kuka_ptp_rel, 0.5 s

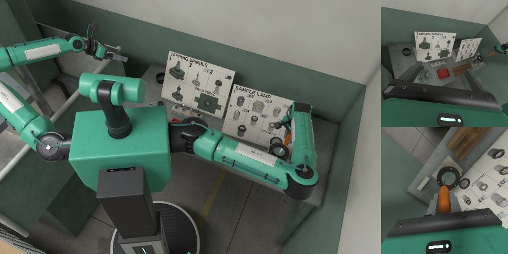R joints 85 128 -96 110 -92 78 -129, 187 -714 1096, 1 -2 -100, 93 37 0, 25. L joints 126 44 -117 113 135 -28 172, 562 42 1344, 23 -78 -58, -85 -45 27, 110. Torso joints 794. Base. Camera -562 -188 2283, 59 -5 -81, -9 -100 -1

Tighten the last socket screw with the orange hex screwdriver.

R: PTP_REL {A1 0.77, A2 0.62, A3 -1.12, A4 0.21, A5 -0.39, A6 -0.89, A7 -23.04}
R: GRIP(0.0)
L: PTP_REL {A1 -0.32, A2 -0.04, A3 -0.28, A4 0.18, A5 -0.29, A6 0.49, A7 -0.09}
SET_torso({t1 4.5})
